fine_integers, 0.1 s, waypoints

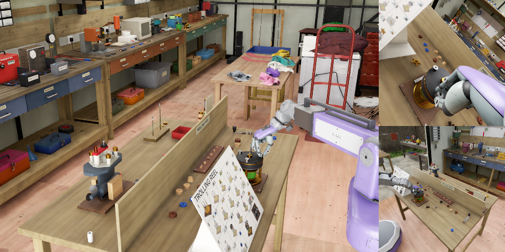R 508 -420 144, -1 0 -100, 94 35 0, 8, tips 15 34 122, 24 57 122, 6 58 122, -8 29 64, -17 31 56. Base. Camera 216 1226 907, 33 -87 -36, -93 -36 0
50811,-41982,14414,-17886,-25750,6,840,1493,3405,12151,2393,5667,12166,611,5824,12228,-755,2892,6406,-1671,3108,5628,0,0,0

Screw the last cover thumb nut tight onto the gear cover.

50822,-42002,14375,-23493,-20741,-24,0,1494,4401,11753,2294,5368,12066,569,5238,11967,-792,2818,6371,-1604,3106,5673,-40,41,-1
